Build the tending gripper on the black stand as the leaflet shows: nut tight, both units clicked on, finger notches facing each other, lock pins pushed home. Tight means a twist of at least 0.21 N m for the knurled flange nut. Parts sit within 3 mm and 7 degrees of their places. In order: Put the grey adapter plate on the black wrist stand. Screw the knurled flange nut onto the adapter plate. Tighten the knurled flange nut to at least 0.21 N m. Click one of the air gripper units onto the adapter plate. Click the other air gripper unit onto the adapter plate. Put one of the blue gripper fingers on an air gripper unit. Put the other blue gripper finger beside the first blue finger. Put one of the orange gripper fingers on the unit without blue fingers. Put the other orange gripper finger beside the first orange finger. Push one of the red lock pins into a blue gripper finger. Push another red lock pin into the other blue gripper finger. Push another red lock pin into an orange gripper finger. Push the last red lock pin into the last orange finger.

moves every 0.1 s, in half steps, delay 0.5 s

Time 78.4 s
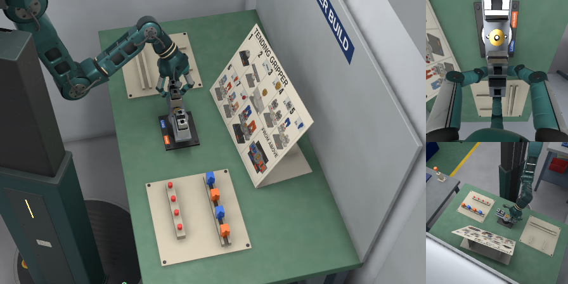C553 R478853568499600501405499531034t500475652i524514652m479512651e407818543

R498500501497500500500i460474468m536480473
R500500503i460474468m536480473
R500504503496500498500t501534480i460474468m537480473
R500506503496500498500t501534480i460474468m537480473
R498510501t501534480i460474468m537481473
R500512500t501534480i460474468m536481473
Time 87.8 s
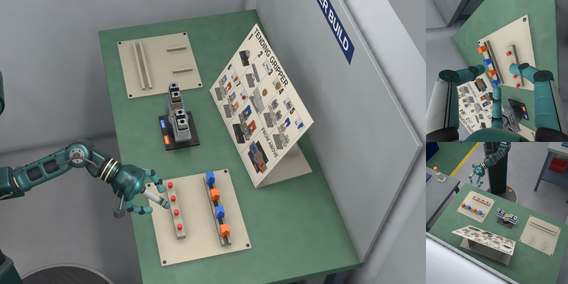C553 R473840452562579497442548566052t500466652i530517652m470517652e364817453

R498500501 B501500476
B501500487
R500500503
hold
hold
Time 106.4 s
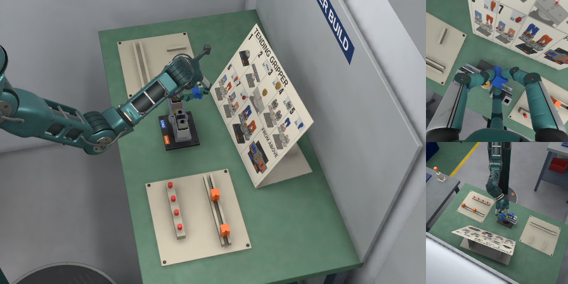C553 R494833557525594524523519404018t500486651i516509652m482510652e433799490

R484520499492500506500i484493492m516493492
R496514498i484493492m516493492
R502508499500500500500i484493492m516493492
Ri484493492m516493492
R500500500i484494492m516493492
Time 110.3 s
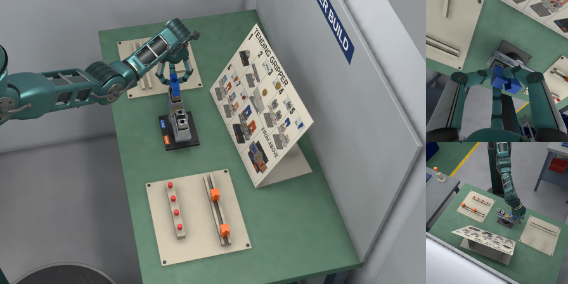C553 R478841570500600494519494402032t500478652i521512652m477513652e437781508

R499476496500496497500
R505466486504490489500
R507460472508482481500
R511460454513470470500
R515464436514458459500
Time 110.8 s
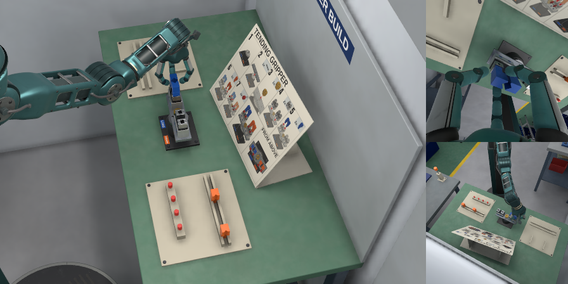C553 R478840570500600494520494402037t500474652i523513653m477514652e437781507

R517472425511452452500
R519480421506448448500
R522494419500446447500
R522508416493446448500
R523524413486446451500
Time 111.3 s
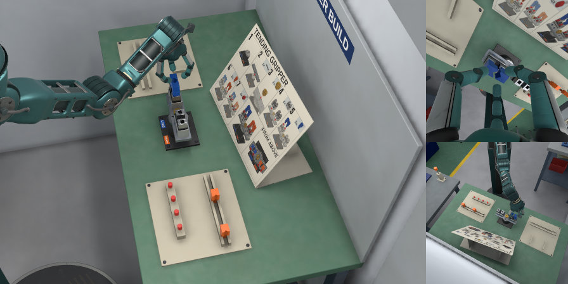C553 R480831563519598504537497407037t500473652i523513653m477514652e431796497

R523538410478448454500
R523550408469448456500
R523560408463450460500
R522566409458450467500
R523570410451452472500
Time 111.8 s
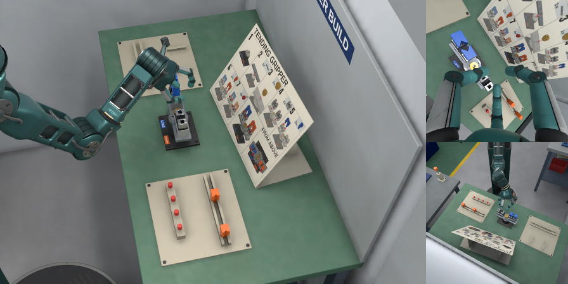C553 R487828541556579525570471435037t500473652i523513653m477514652e420811478

R523568410448452477500
R524562412444454479500
R525552414442454483500
R527542415440454487500
R528530417440454490500
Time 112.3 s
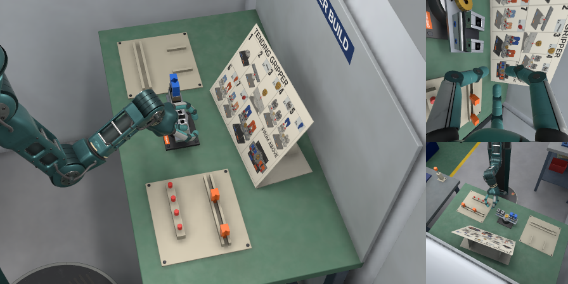C553 R493843516568565534572431489037t500473652i523513653m477514652e411816465

R529520418438454491500
R532510419438454494500
R530500420439454496500
R531490422440452497500
R531484422442450499500
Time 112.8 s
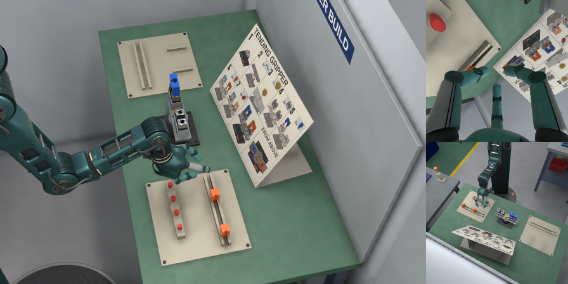C553 R499858491564572528550434555037t500473652i523513653m477514652e411817462

R531480427446454501500
R528480437451460502500
R522482453463468500500
R514488469476478501500
R506492485487490500500
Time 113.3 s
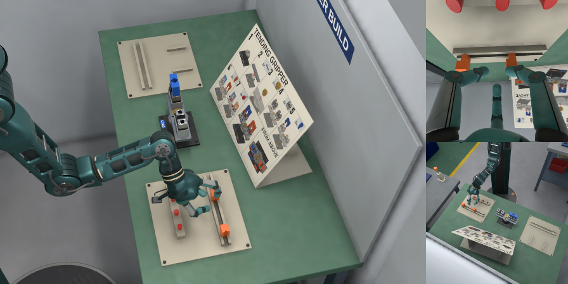C553 R507860468557581512512477597037t500473652i523513653m477514652e413816460

R502496493494496499500
hold
hold
R501500502501502502500
R504504502501502512500
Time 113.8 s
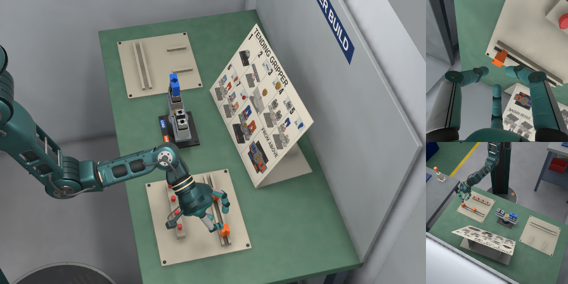C553 R512856454553585500481512598037t500473652i523513653m477514652e414816459

R511510502501500524500
R521520502500500543500
R527528500500500557500
R526528501502500553500
R518528501501500544500
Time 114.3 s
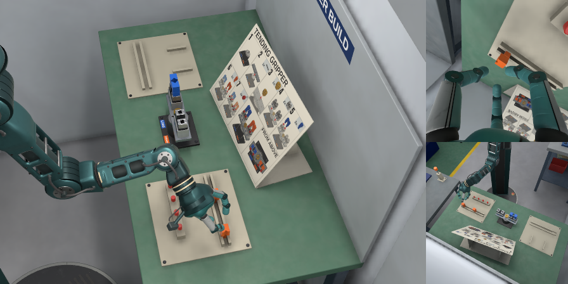C553 R512856453551586499481512597037t500473652i523513653m477514652e416816459

R510530500500500530500
R503530500499500516500
R498528501500500507500
R498520501
R500512500
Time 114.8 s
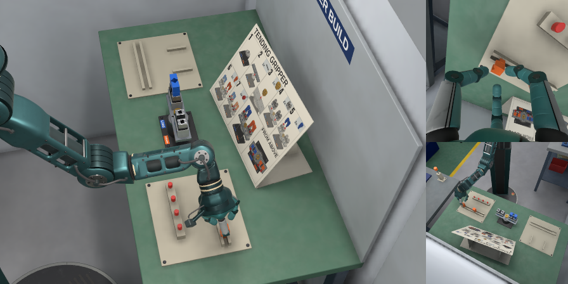C553 R517863454512599501478502597037t500473652i523513653m477513652e443800462

R502506499
hold
hold
Ri499499500
Rt500504500i495497500m504498500
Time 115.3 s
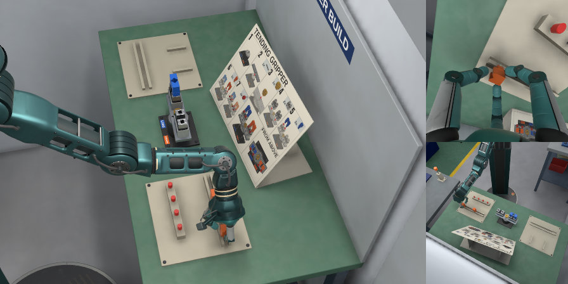C553 R517870454500600501477499597037t500473652i523513653m477513652e450793462

hold
Rt500504500i495497500m504498500
Rt500504501i495497500m504497500
Rt500504501i495497500m504498500
Rt500505500i499500499m501500500
Rt500506500i500500499
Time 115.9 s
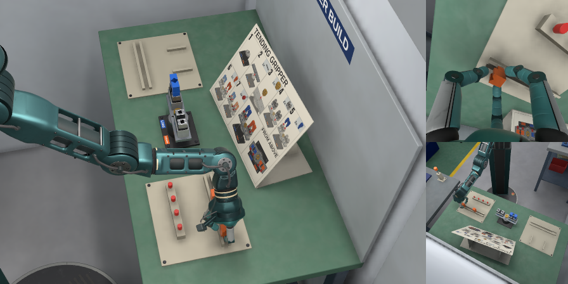C553 R517870453500600501477499597032t500476652i520512653m478512652e451793462

Rt500502499i497498498m503499499
Rt500504498i489494496m509495496
Rt500508496i484491493m515492493
Rt500511495i482490491m518490491
Rt500508496i485492492m515492493
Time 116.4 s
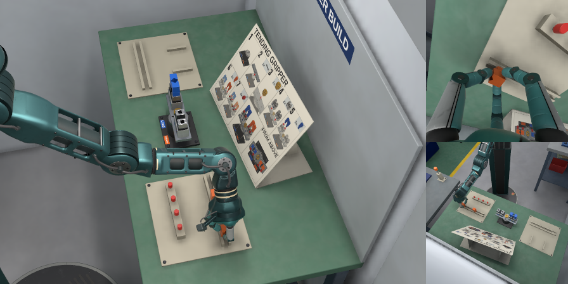C553 R517870453500600501477499597023t500483653i518510653m481511653e451793462

R500496500i485492492m515492493
R500492500i484492492m515492493
R500482500i484492492m515493493
R500468500i484492492m515493493
R500458503500504497500i484492492m515493492
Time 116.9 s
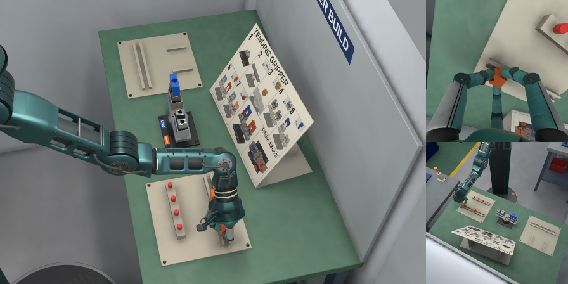C553 R517870453500600501477499597019t500485652i516509653m482510652e451793462

R500456507502510496500i484493492m515493492
R505462516506522491500t500506497i484493492m515493492
R506476525511538484500t500507496i483492491m516493492
R506494535517552480500i483492491m516493492
R508506541525562476500i483493491m516493492
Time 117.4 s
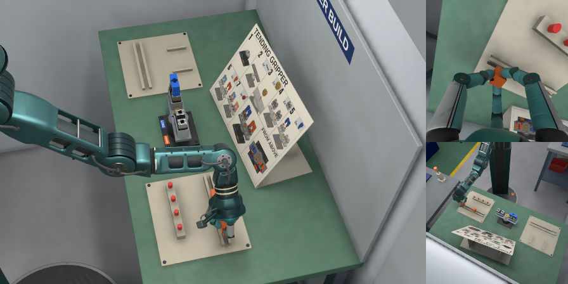C553 R518864454501600501479500598019t500485652i516509653m482510653e448796462

R508508547529566476500t500507497i483493492m516493492
R507506550532566476500i483493492m516494492
R506504551534566479500i483493492m517494492
R502498553537566482500t500508496i481492490m518493491
R499492558541566484500i481492490m518493491
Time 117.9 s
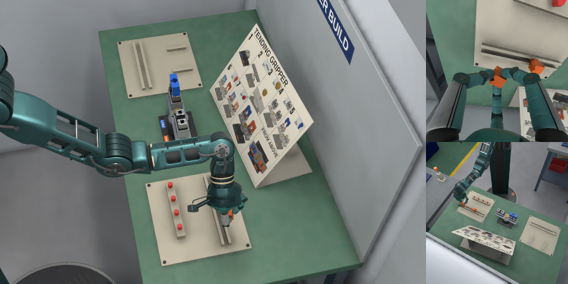C553 R520859462519598510517487598019t500485651i516509653m483510652e446797463

R496486561545564486500i482493491m518493491
R491478564546562491500i482493490m518493491
R487470570545562494500i481493491m518494491
R482464573546564498500i481493491m518494491
R473458575546562505500i481493491m518494492
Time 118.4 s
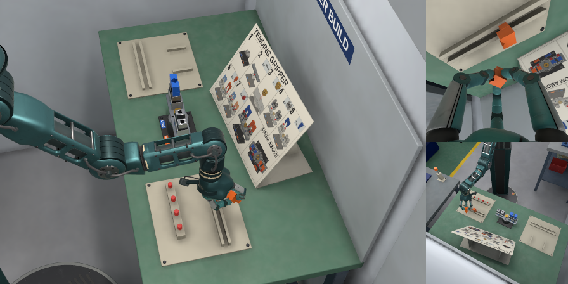C553 R522859477548586519564451560019t500485651i516509653m483510652e441802464

R466452578544562512500i481493491m518494492
R461450579542562519500t500507497i481493491m518494492
R455452576538562527500i481493491m519494491
R449454576532560533500i481494491m519494491
R445458571527560540500i481494490m518494491
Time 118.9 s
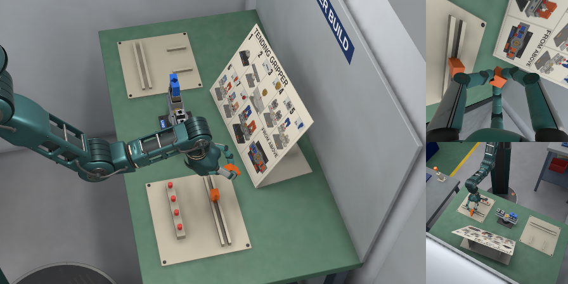C553 R518850497563575519577438490019t500485651i516509653m483510652e432807466

R443464568521560544500i481494490m518494491
R443470560514558549500i481494490m519494491
R442476556510556553500i481494490m519494491
R447484550503552550500i481494490m519494491
R456496541500544543500i481494490m519495491
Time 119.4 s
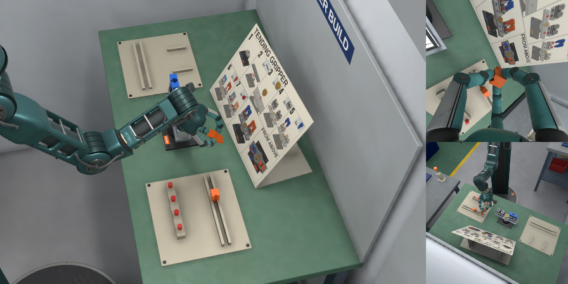C553 R504837517550586510565470430019t500485651i516509653m483510652e431806474

R466506528498532531500i481494490m519495491
R479514516499520518500t500506497i481494490m519495491
R490516507500510510500i481494490m519495491
R497514502i481494490m519495491
R500508500i481494490m519495491
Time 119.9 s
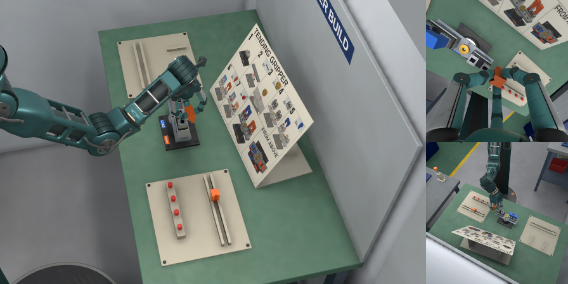C553 R489832532510600500529498404019t500485651i516509653m483510652e436800483

Ri481494491m519495491
Ri481494491m519495491
Ri481494491m519495491
Ri480494491m519495491
R500502500499498498500t500506498i480494491m519495491
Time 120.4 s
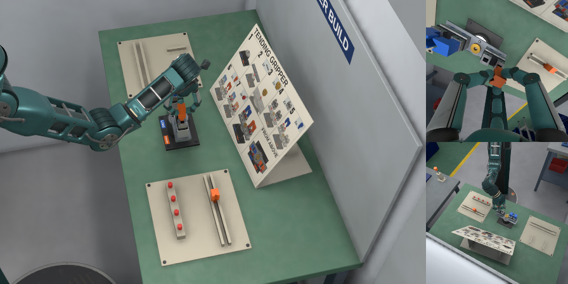C553 R485836535500600499520499402019t500485651i516509653m483510652e436799484

R499502498496496495500i480494490m519495491
R499504498495494496500i480494490m519495491
R498506501496496498500i480494490m519495491
R498508501498498497500i480495490m519495491
R500512500499498498500t500505497i480495490m519495491
R502512499i480495490m519495491
R502510499i480495490m520495491
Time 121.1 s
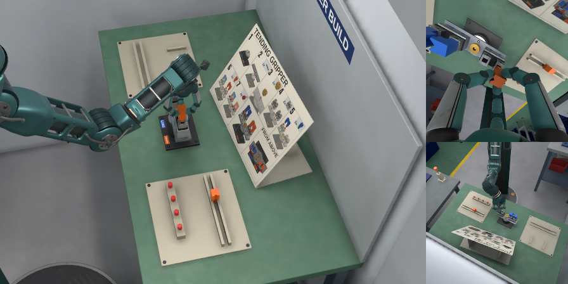C553 R486836534502600498522497402019t500485652i516509653m483510652e436799485

R499510498t500505498i480495490m520495491
R499512498i480495490m520496491
R500510500i480495490m520496491
R500506500i480495490m520496491
R500504500i480495490m520496491
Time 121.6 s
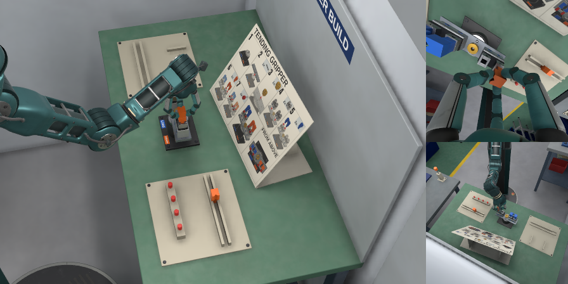C553 R486839534503600496524495403019t500485651i516509653m483510652e435800485

Ri480495490m520496491
Ri480495490m520496491
Ri480495490m520496491
R501500502i480495490m520496491
Ri480495490m520496491
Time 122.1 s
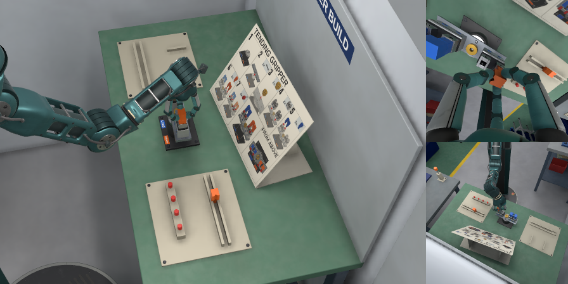C553 R485841534503600496524496403019t500485652i515509653m483510652e435800484

Ri480495490m520496491
Ri480495490m520495491
Rt500504498i479495490m520495491
Rt500502499i488497495m511497495
Rt500501500i499500500m501500500
Rt500499500i501500500m499500500
Rt500498500i501501500m499501500
Rt500497500i501501500m499501500
Rt500497500i502501500m498501500
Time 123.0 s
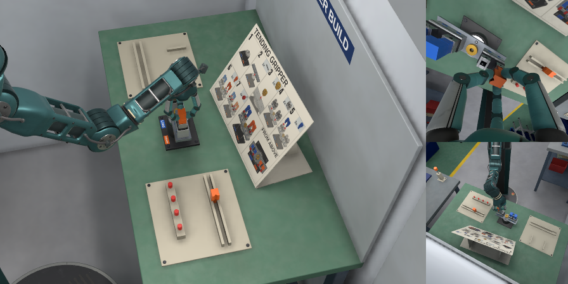C553 R486841535503600496524495403019t500485652i516509653m482510652e435800485

Rt500492500i506504499m494503499
hold
Rt500494501m497502500
Ri501501500m500500501
hold
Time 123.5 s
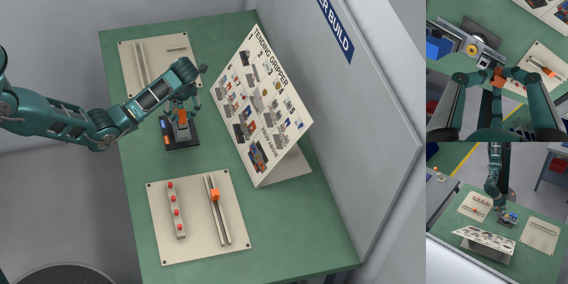C553 R486841535503600496524495403025t500481652i518510653m480512653e435800485

R499498498
R500492497
R499482496503500498500
R503470490507500490500
R506464478514500479500
R512468463523500468500
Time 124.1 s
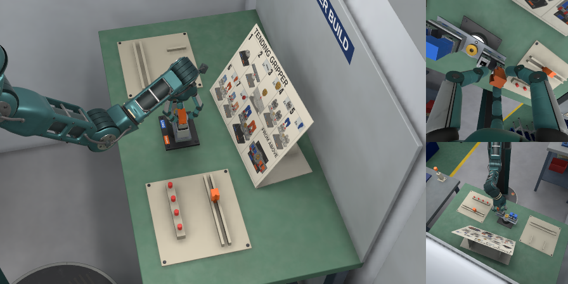C553 R486841534503600496524495403037t500473653i523513652m476514653e435800485

R516478445532498456500
R521492427533498450500
R527512415527500452500
R533534410518502461500
R535552409505504474500
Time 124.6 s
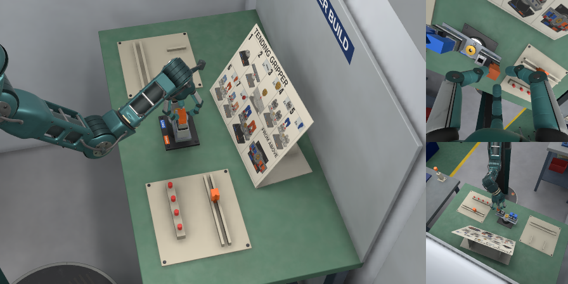C553 R488834530518598507523503403037t500473653i523513652m476514653e430806478

R535562409495504486500
R536568411488504497500
R535564414485506504500
R531554422486504505500
R525540436489504506500
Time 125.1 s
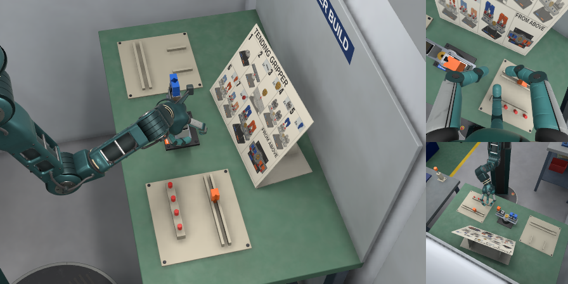C553 R496838508553581526527513404037t500473653i523513652m476514653e410817460

R517524460491502504500
R510512477
R503506490497502502500
R499502498498502501500
hold
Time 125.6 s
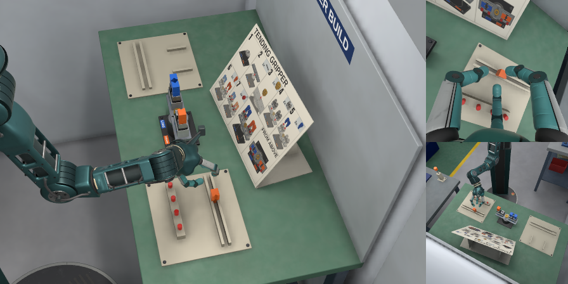C553 R504854485553584515523503403037t500473653i523513652m476514653e413817456

hold
R506504501498500511500
R512510503494500525500
R520518507488500541500
R525526506486500555500
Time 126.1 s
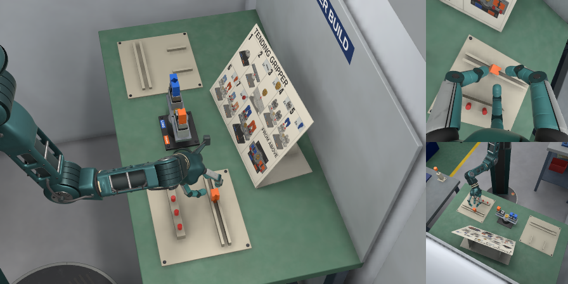C553 R505856482552585512523501403037t500473653i523513652m476514653e414816455

R524528505488500551500
R518528504490500543500
R508528504493500530500
R501530502495500516500
R498530501498500507500
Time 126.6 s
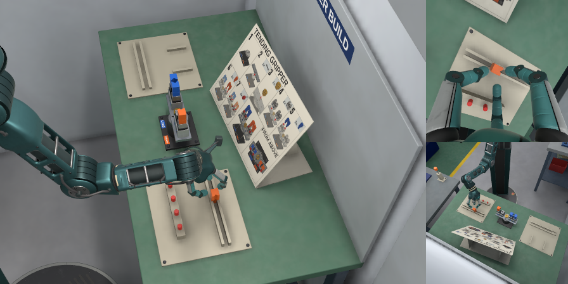C553 R509860483525597506522500403037t500473653i523513652m476514653e433808458

R500522500
R500512500
hold
R500502500
hold
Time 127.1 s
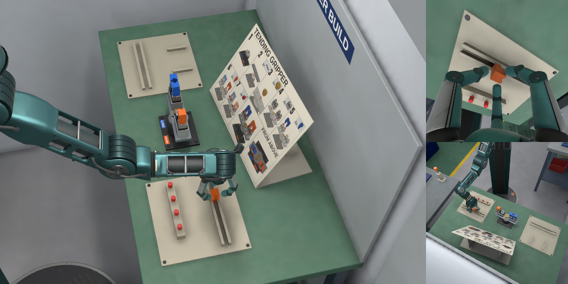C553 R511868484500600500522500403037t500473653i523513652m476514653e451793460

hold
Rt500506500i496498500m505497500
hold
Rt500506500i496497500m505497500
Rt500506500i496497500m506497500
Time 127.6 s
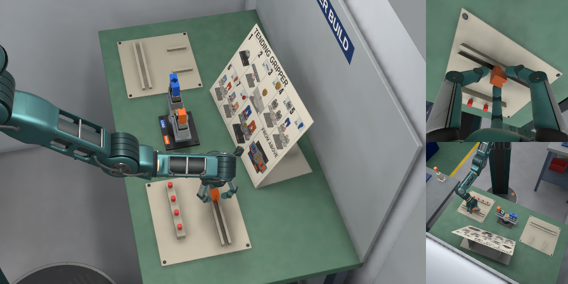C553 R511870484501600500522500403037t500473653i523513652m476514653e451793460

Rt500506500i496497500m506497500
Rt500506500i499500500m501499499
Rt500502499i498499499m504498498
Rt500505497i491495496m510494495
Rt500509495i485492492m516491492
Rt500511495i483490491m518490491
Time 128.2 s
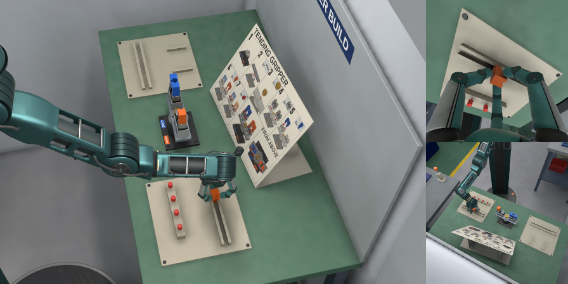C553 R511870484501600500522500403023t500482653i518511653m482510654e451793460

R500496500t500510495
R500492500m517491491
R500484500m517491491
R500472500
R497458510502500496500i483491491
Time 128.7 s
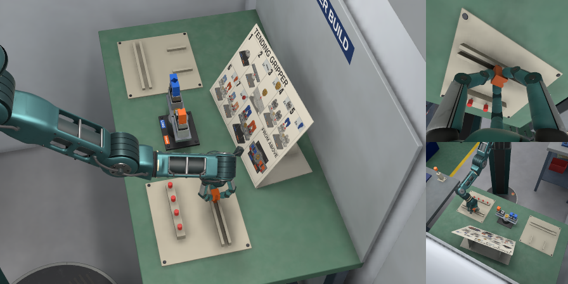C553 R511870484501600500522500403019t500486652i517510652m484509653e451793460

R490446523504500489500
R481440542508500481500
R475440564512500473500i483491492m518491491
R471444584514500469500i483491491m518492490
R470446597517500470500i483492491m518492491
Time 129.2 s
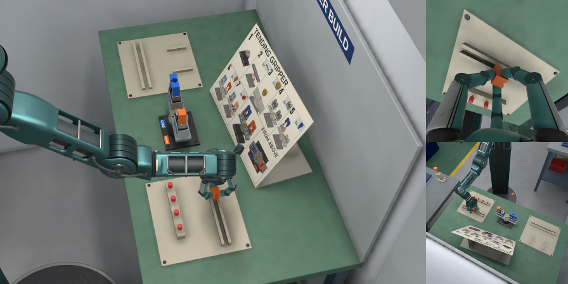C553 R511865484501600500522500403018t500486652i517510652m484509653e448796460

R474446602518500477500i483492491m518492491
R479448603515500486500i483492491m518492491
R479450606511500494500i483492491m518492491
R476450605508500504500i483492491m518492491
R469454598501500514500i483492491m518493491
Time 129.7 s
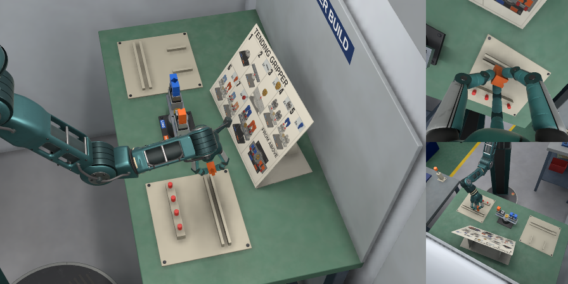C553 R505849501524597510523505403018t500486652i517510652m484509653e431808465

R455462586491500524500i483492491m518493491
R446476568481500532500i483492491m518493491
R445494544477500532500t500508496i483492491m518493491
R454508522479500528500i482492491m518493491
R469518508484500519500i482492491m518493491
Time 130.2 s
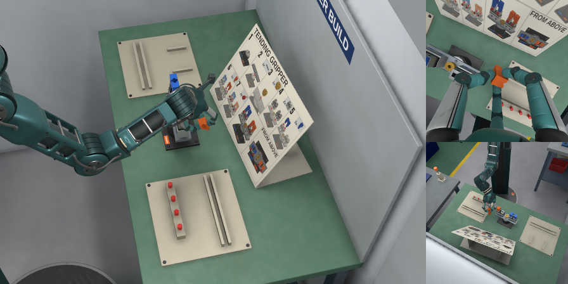C553 R499835529530594520523513404018t500486652i517510652m484509653e431806476

R483520500490500510500t500507497i485494493m516495493
R494516499t500505498i487495494m514496494
R500510500i486495494m514496494
Ri486495494m514495494
Ri486495493m515495493
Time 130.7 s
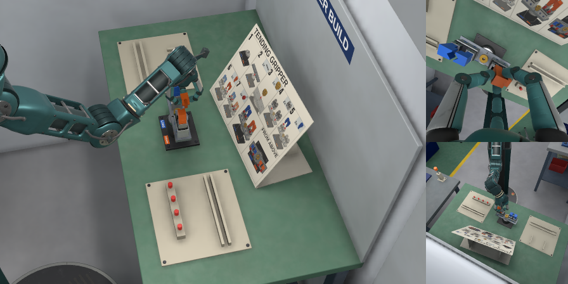C553 R485833543504600502520501402018t500486652i517510652m484509653e436797488

Ri486495493m515496493
Ri486495493m515496493
Ri486495493m515496493
R499500498i486495493m515496493
R497502500498500501500i486495493m515496493
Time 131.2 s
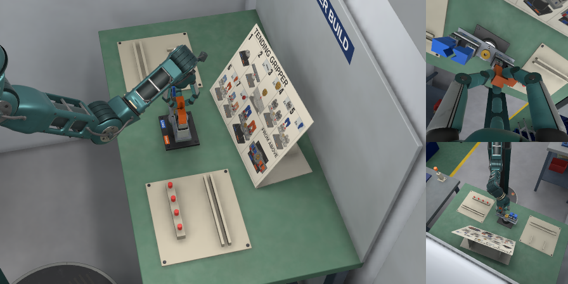C553 R484836543501600499520499402019t500486652i517510652m484509653e436797489

Rt500505498i486495494m515496494
R498504501497502500500i486495494m515496494
R498508501i486495493m515496493
R498510501i486495493m515496493
R500508500i486495493m515496493
R500508500i486495493m515496493
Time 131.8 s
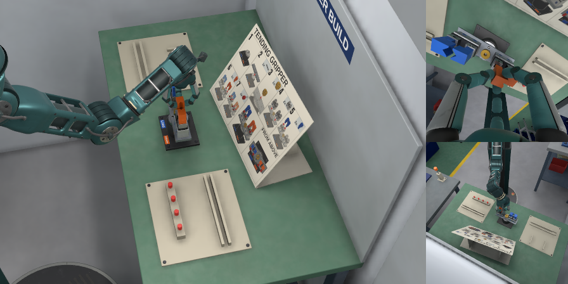C553 R484836542500600499520499402019t500486652i517510652m484509653e436797489

R500510500i486495493m515496493
R500510500i485495493m515496493
R500508500i485495493m515496493
R500508500i485495493m515496493
R500506500i485495493m515496493
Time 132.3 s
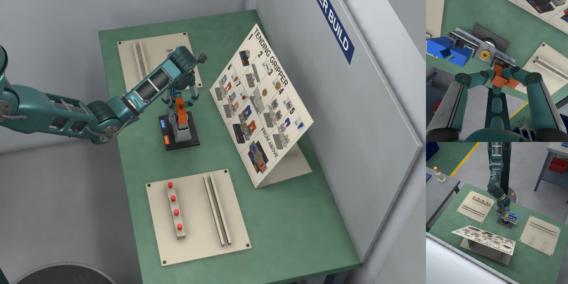C553 R483838543501600498520498402019t500486652i517510652m484509653e435798489

R499504498i485495493m515496493
Ri485495493m515496493
Ri485495493m515496493
Rt500504497i485495493m515496493
Rt500504498i485495493m515496493
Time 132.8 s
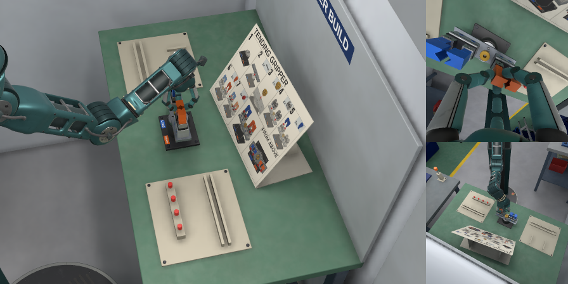C553 R483841543501600498520498402019t500486652i517510652m484509653e435798488

Rt500502499i492498497m508498497
Rt500500501i499500500m500500501
Rt500499500i501500500m499500500
Rt500498500i501501500m499501500
Ri501501499m498501499
Rt500497500i502501499m498501499
Rt500490500i507504500m494504500
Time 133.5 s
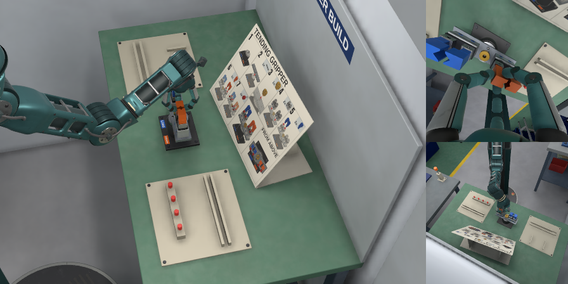C553 R483841542501600498520498402019t500485652i518510652m484509653e435798488

Rm495503500
Ri504502500
Ri499500500
R501498502i498499500
R501496502
